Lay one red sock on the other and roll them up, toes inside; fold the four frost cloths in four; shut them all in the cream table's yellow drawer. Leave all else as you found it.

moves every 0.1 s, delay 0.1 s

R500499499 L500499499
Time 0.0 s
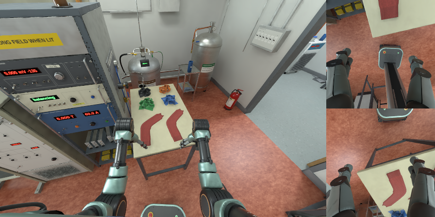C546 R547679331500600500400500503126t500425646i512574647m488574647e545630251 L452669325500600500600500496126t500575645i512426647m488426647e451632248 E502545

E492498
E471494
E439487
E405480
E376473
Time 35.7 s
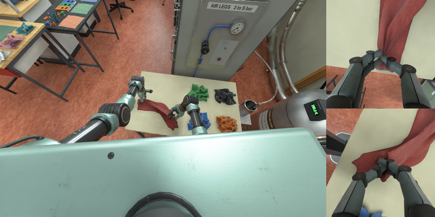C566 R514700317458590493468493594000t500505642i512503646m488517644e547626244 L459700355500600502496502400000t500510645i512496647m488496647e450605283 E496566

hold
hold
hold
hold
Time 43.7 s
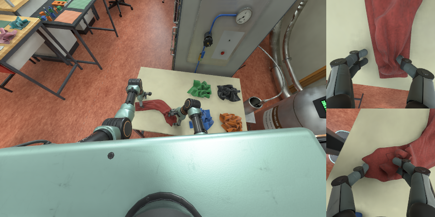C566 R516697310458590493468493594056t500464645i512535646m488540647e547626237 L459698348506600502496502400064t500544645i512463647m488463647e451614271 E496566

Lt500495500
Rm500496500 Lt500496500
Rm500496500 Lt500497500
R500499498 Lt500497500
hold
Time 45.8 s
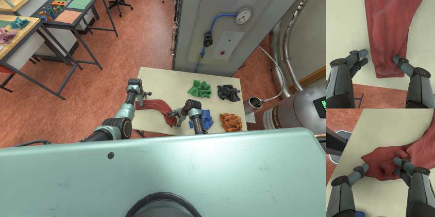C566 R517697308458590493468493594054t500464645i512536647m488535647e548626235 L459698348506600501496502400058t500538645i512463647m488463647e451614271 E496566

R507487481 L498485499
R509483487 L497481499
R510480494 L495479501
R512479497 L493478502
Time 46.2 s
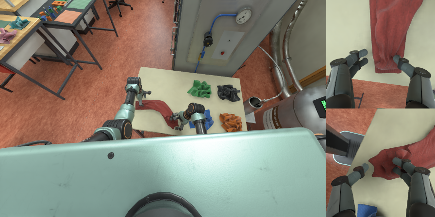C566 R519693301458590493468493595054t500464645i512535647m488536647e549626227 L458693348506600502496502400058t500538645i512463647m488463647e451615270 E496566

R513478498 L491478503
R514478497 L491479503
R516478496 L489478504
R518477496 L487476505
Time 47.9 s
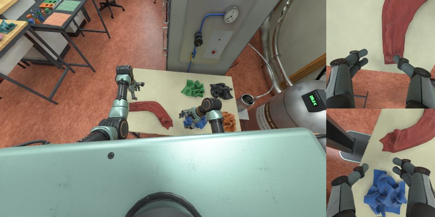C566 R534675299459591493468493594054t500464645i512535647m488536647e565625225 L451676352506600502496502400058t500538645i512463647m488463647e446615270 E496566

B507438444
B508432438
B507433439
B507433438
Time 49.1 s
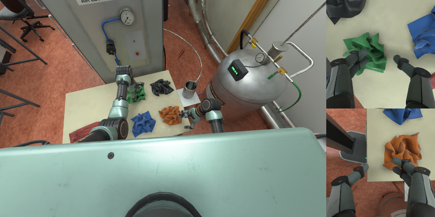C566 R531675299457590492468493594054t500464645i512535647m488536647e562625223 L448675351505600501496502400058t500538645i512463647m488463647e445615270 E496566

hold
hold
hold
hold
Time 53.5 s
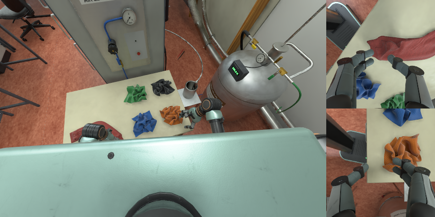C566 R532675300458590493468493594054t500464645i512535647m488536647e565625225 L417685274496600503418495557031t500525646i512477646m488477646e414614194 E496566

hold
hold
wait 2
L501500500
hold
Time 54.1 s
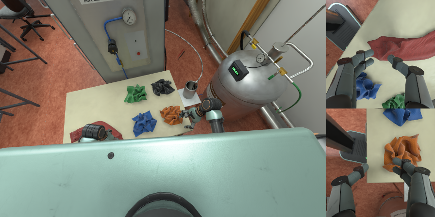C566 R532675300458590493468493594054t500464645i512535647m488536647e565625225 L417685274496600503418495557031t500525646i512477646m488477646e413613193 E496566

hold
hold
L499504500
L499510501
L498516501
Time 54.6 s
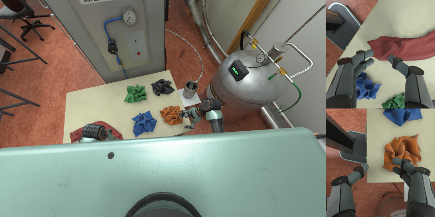C566 R532675300458590493468493594054t500464645i512535647m488536647e565625225 L417686274496600503418495557031t500525646i512477646m488477646e414614194 E496566

L498520501
L498521500
L500520500
L500516500
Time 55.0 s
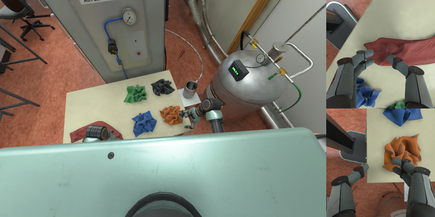C566 R532675300458590493468493594054t500464645i512535647m488536647e565625225 L416694274496600503418495557031t500525646i512477646m488477646e417616195 E496566

L500511500
L500506500
hold
L500501499
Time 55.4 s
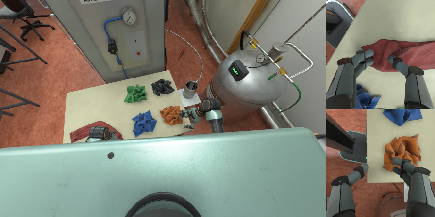C566 R532675300458590493468493594054t500464645i512535647m488536647e564625225 L416698275496600503418495557030t500525646i512477646m488477646e419617197 E496566

Li500499501
Lt500495500i500503501m500503501
Li500504501m500504501
Lt500495500i500504500m500504500
Lt500495500i500505500m500505500
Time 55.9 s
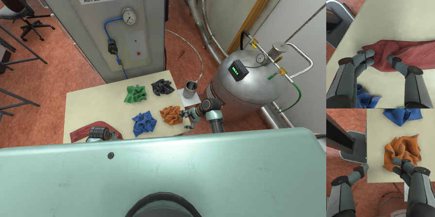C566 R532675300458590493468493594054t500464645i512535647m488536647e564625225 L416698275496600503418495557026t500522646i512479647m488479647e419617197 E496566

Lt500495500i500505500m500505500
Lt500495500m500505500
Lt500494500i500505500m500505500
Lt500494500i500505500m500505500
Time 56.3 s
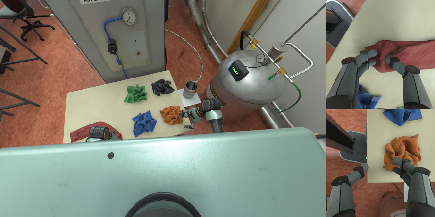C566 R532675300458590493468493594054t500464645i512535647m488536647e564625225 L416698275496600504418495557015t500517646i512485646m488485647e419617197 E496566

Lt500494500i500505500m500505500
Lt500494500i500505500m500505500
Lt500499500i500505500m500506500
Li500506500m500506500
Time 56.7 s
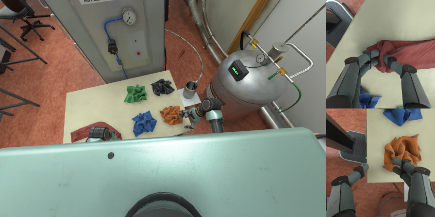C566 R532675300458590493468493594054t500464645i512535647m488536647e564625225 L416698275496600504418494557006t500512646i512489647m488489647e419617197 E496566

Lt500500499i500506499m500507499
Li500507499m500508499
Li500507499m500508499
Li500507499m500505499
Lt500492497i500505497m500506497
Lt500482493i500512494m500513494
Lt500474487i500518490m500519489
Lt500473486i500519490m500521489
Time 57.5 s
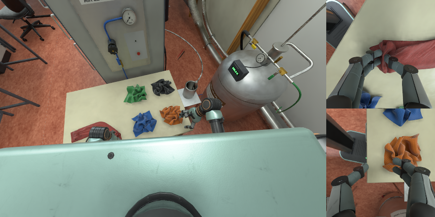C566 R532675300458590493468493594054t500464645i512535647m488536647e564625225 L416698275496600504418494557002t500514646i512495647m488495647e419617197 E496566

Lm500520489
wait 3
L500498499497500497500
L499494500495500493500
L496490501493500490500
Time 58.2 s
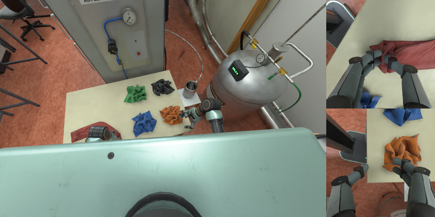C566 R532675300458590493468493594054t500464645i512535647m488536647e564625225 L416698275498600501418498557001t500513646i512495647m488496647e418617197 E496566

L495488503491500488500
L494489503490500487500
L494490504491500486500
L493491504491500486500
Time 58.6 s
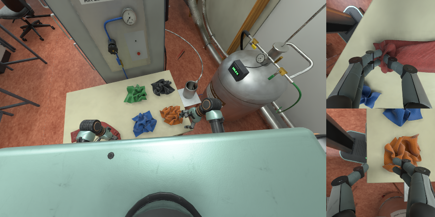C566 R532675300458590493468493594054t500464645i512535647m488536647e565625225 L415694276515598489419518556001t500513646i512495647m488495647e407615204 E496566

L493492505491500487500i500520489
L492493505491500487500
L492495505491500487500
L493496505493500490500
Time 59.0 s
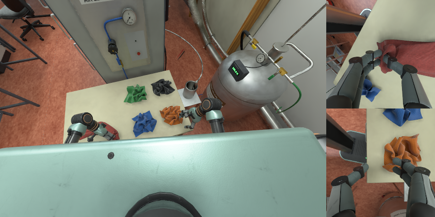C566 R532675299458590493468493594054t500464645i512535647m488536647e565625225 L412690277533592477425540552000t500512645i512495647m488495647e399614213 E496566

L495498504495500493500
hold
L500499500499500499500
hold
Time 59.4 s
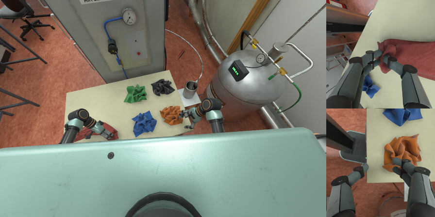C566 R533675299458590493468493594054t500464645i512535647m488536647e565625225 L410690279541587472429550549000t500512645i512495647m488495647e397614220 E496566

hold
hold
L496500501498500497500
L493501504495500493500
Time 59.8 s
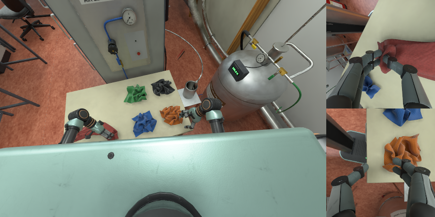C566 R532675299458590493468493594054t500464645i512535647m488536647e565625225 L410690279541587471429550549000t500512645i512495647m488495647e397614221 E496566

L489502507493500490500
L488503509492500488500
L487504509492501488500
L488505508493501490500
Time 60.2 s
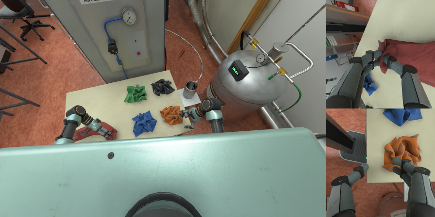C566 R532675299458590493468493594054t500464645i512535647m488536647e565625225 L405691282554576463438565543000t500512645i512494647m488495647e397615232 E496566

L489507507494500492500
L490508506495500494500
L493508505496500496500
L495507502498500497500
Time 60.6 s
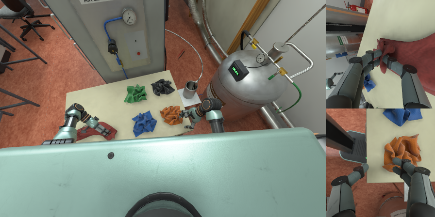C566 R532675299458590493468493594054t500464645i512535647m488536647e565625224 L401694285562566457446575538000t500511645i512494647m488495647e399613249 E496566

L498503500499500499500
L500500499
hold
hold
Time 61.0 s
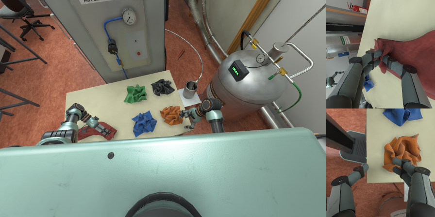C566 R532675299458590493468493594054t500464645i512535647m488536647e565625224 L400695285563564456447577537000t500511645i512494647m488495647e400611257 E496566

hold
L501498499t500477487i500520489
L502497498t500484492i500512493m500512493
L502496497t500498497i500497497m500497497
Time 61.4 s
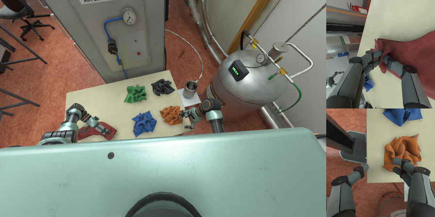C566 R532675299458590493468493594054t500464645i512535647m488536647e565625224 L400695285563564456447576537000t500511645i512494647m488495647e400611257 E496566

L503496497t500508500i500487499m500487499
L503496498t500511501i500486500m500486500
L503497498t500511502i500486501m500486501
L502496498t500505501i500494500m500494500
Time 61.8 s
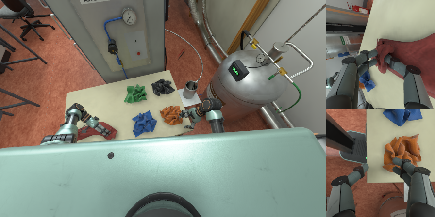C566 R532675299458590493468493594054t500464645i512535647m488536647e565625225 L401694285563564456447576537019t500519645i512483646m488483647e400612254 E496566

L502496498t500501500i500499500m500499500
hold
Lt500499500
Li500501500
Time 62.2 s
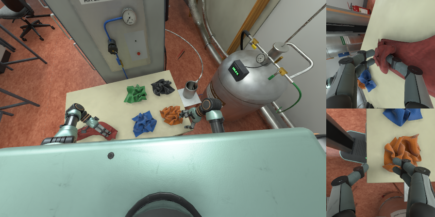C566 R532675299458590493468493594054t500464645i512535647m488536647e565625225 L402693284563564456447576537025t500521645i512480646m488480647e399613252 E496566

hold
L500499500
L496498503502500503500
L492498505505500507500
L491498505508500511500
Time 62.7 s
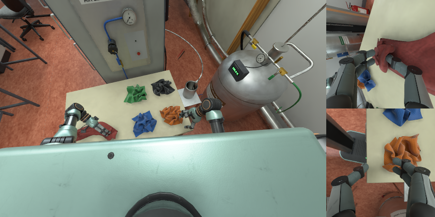C566 R532675299458590493468493594054t500464645i512535647m488536647e565625224 L400693285561567457445574538024t500521645i512480646m488480647e399613251 E496566

L493496503510500513500
L497490501510500514500
L500486499510500514500
L502485498510500515500
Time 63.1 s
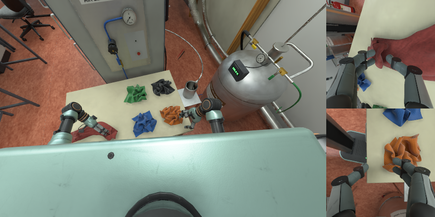C566 R533675299458590493468493594054t500464645i512535647m488536647e565625225 L398691287547582467433558547024t500521645i512480646m488480647e396614239 E496566

L503486499510500514500
L503489499510500514500
L504492498511500514500
L505493496511500514500
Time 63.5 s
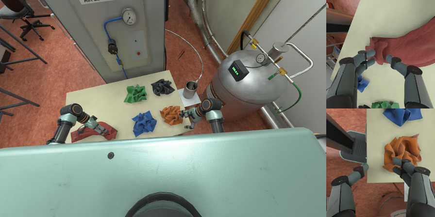C566 R532675299458590493468493594054t500464645i512535647m488536647e565625225 L398687287528594479423535553024t500521645i512480646m488480647e392612224 E496566

L506493496510500514500
L507494495510500514500
L508495495510500514500
L508495494510500514500
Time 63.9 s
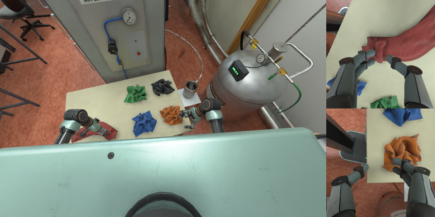C566 R532675300458590493468493594054t500464645i512535647m488536647e565625225 L400685286509599494419511557024t500521645i512480646m488480647e392610213 E496566

L509496494510500514500
L510497493510500514500
L511498492510500514500
L509498493508500512500
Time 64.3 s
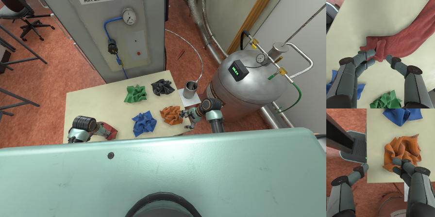C566 R532675300458590493468493594054t500464645i512535647m488536647e565625225 L403683284489599508419487557024t500521645i512480646m488480647e400611203 E496566

L507498495506500508500
L503499498503500505500
hold
hold
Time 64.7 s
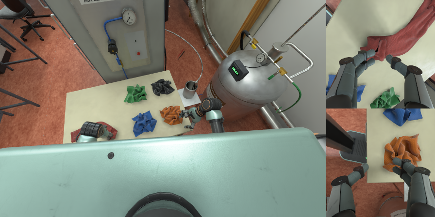C566 R532675300458590493468493594054t500464645i512535647m488536647e564625225 L404683283479597515421474555024t500521645i512480646m488480647e410613196 E496566

hold
L502501499500499499500t500505500i500496500m500496500
L503502498499499497500t500513500i500487500m500487500
L504504497498498496500t500515500i500484500m500485500
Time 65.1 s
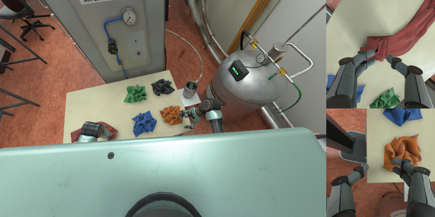C566 R532675300458590493468493594054t500464645i512535647m488536647e565625225 L405684283479597514420475555028t500523645i512478646m488478647e411614196 E496566

L505506497497498496500i500488500
L506507497497497496500
L505507498497498496500
L505507497497498495500t500501500
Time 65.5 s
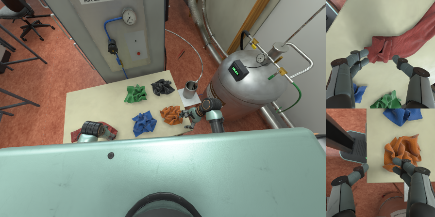C566 R532675300458590493468493594054t500464645i512535647m488536647e565625225 L407686282484598510417482553054t500536645i512465647m488465647e411614197 E496566

L505506497497498495500
L504504497498498496500
L503503498499498498500
L502502499
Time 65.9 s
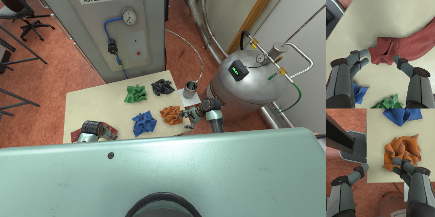C566 R532675300458590493468493594054t500464645i512535647m488536647e565625225 L409689281490599506415489551055t500537645i512464647m488464647e410615199 E496566

hold
hold
hold
L500502499
L500506499500500499500
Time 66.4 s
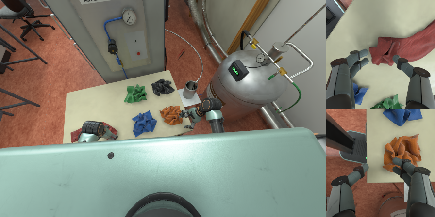C566 R532675300458590493468493594054t500464645i512535647m488536647e565625225 L409689281490599506415489551055t500537645i512464647m488464647e411615199 E496566

L500510500499500499500
L500512500
L500512500
L499512500500500499500
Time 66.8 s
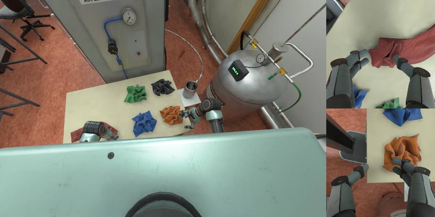C566 R532675300458590493468493594054t500464645i512535647m488536647e565625225 L409693281491600505414490551055t500537645i512464647m488464647e412616200 E496566

L499510500
L500507500
hold
hold
